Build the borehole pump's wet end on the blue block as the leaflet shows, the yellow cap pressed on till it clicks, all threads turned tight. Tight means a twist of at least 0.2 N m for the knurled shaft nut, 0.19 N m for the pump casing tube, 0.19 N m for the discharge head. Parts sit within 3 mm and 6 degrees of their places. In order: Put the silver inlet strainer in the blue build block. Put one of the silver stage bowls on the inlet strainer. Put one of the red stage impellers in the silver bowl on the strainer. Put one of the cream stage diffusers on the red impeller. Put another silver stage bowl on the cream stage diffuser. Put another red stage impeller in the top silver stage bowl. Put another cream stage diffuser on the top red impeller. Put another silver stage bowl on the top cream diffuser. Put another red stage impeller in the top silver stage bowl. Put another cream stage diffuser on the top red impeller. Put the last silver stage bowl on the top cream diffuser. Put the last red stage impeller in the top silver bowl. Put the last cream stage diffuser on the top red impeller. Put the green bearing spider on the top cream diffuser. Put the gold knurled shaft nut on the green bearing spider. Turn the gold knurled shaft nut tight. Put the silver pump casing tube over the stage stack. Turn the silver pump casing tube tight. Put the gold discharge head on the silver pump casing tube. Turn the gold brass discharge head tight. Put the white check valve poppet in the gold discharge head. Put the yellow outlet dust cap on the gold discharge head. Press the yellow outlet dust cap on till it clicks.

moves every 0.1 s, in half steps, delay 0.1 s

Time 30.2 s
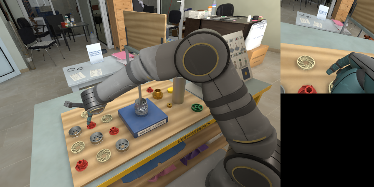C533 R441606367458591504510500599043t513501605i512578605m505536562e527528318

hold
R500506502t500503500i500495500
R494518504t500509500i500490500
R486532507t500510500i500489500
R480546509t500509500i500489500
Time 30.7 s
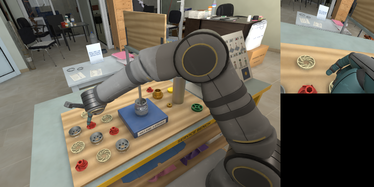C533 R441607367458591504510500599038t513504605i512573606m505536562e527528318

R478548509t500508500i500496500
R480546509t500507500i500495500
R486534507t500500499i500495499
R492522504t500504499i501489498m500500498
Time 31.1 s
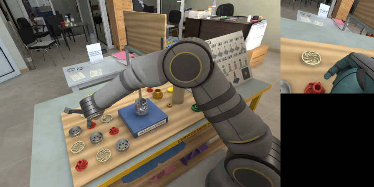C533 R438614368458591504510500599023t513515605i512564606m505536562e522533320

Rt500502500i500498500m500500501
Rt500504500i500498500m500501500
Rt500501500i500504501m500500501
hold
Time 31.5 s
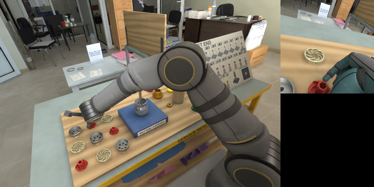C533 R437617369458591504510500599017t513518604i513558605m505537562e520534321

hold
R502498502
hold
R504496502
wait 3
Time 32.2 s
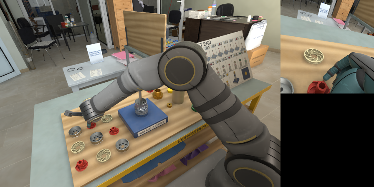C533 R437617369458591504510500599018t513518604i513561605m505536562e520534321

Rt500502500i500497500
Rt500505500i500495500
hold
Rt500504500i500495500
Rt500504500i500495500
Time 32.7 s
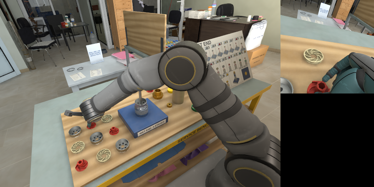C533 R437617369458591504510500599012t513522604i513556605m505536562e520534321

Ri500495500
Rt500503500i500495500
Rt499504500i500494500
Rt500504500i501494500
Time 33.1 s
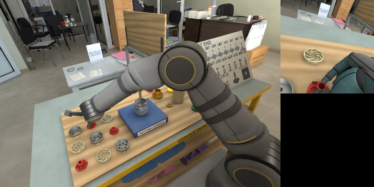C533 R437617369458591504510500599006t513525604i513551606m505536562e520534321

Rt500502500i500497499
Rt501506498i501494497m500500499
Rt501510497i501491496m500500497
hold
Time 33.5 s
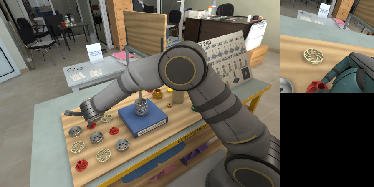C533 R437617369458591504510500599004t513526605i513549605m505536562e520534321

Rt501510497i502490497m500500497
Rm500500497
hold
Rm500500497
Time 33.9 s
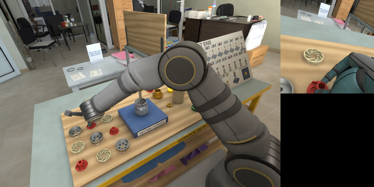C533 R437617369458591504510500599003t513526604i514549605m505537558e520534321

hold
hold
R502480500m500500498
R504456502
R514424503500492500500
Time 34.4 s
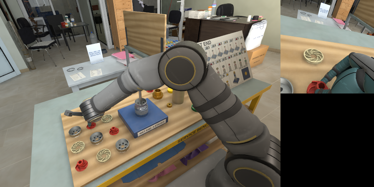C533 R437616369458591504510500599004t513526604i514549606m506537555e521534321

R526402507500482500500m500501498
R544390510498470500500
R559386512498462500500
R567386513500456500500
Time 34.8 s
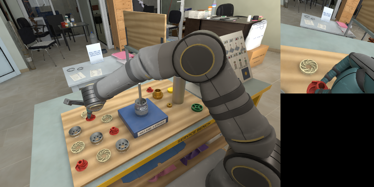C533 R440603369458591501503500600004t513526604i514549606m506537553e529528319

R569388513500454500500
R571392515500452500500
R573396515500452500500
R577404515500452500500
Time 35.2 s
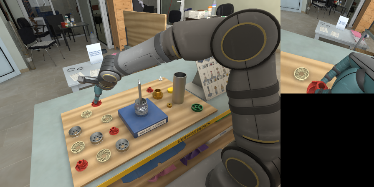C533 R451585371459591490478501598004t513526604i514549606m506538553e544520314

R581414515500452500500
R585426517500450500500
R589438516500450502500
R595450518500448502500
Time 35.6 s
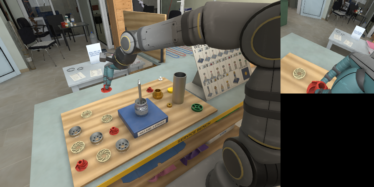C533 R464571373464591480454501589004t513526604i514549606m506538553e552518306

R601460518500450502500
R609474520500450502500
R609486520500454502500
R595494516500460502500
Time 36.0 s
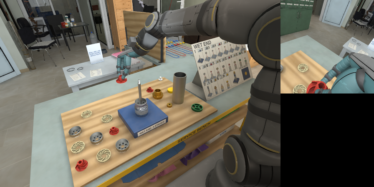C533 R480564375470591471432501573004t513526604i514549606m506538553e554517304

R573500513500470500500
R544502508
hold
hold
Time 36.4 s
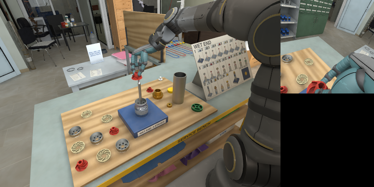C533 R493563377475591466420500560004t513526604i514549606m506538553e555517306

R504500502t502509498i501490497
hold
hold
R500502500
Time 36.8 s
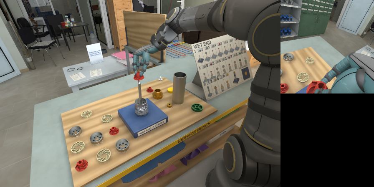C533 R494564377475591466419500559004t514526604i514549606m506538553e555517307

R500506498
R500516498
R500526500
R500534500
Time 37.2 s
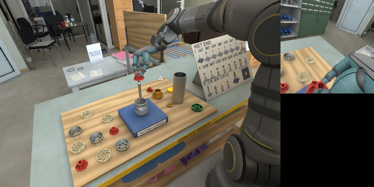C533 R494564377476591466419500559004t514526605i513549606m506538553e555517307

R500538502
R500546500
R500554502
R500572500
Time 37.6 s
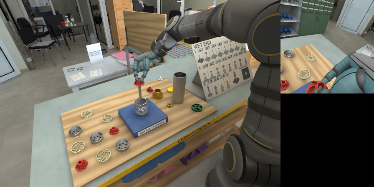C533 R494570377475591466419500559004t514526605i513549606m506538553e555517307

R500590502
R500600502
R502600500
R502582500e511510536
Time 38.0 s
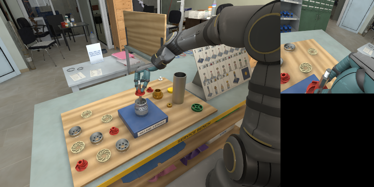C533 R494583377475591466419500559004t514526605i514549606m506538553e556518311

R502560500
R500534500
Rt500510497
hold
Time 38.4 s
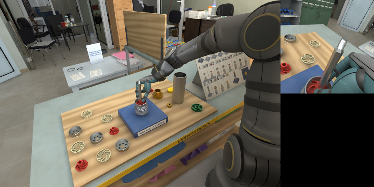C533 R494595377475591466419500559004t514526605i513549606m506538553e558519316

hold
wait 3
R500502502
hold
hold
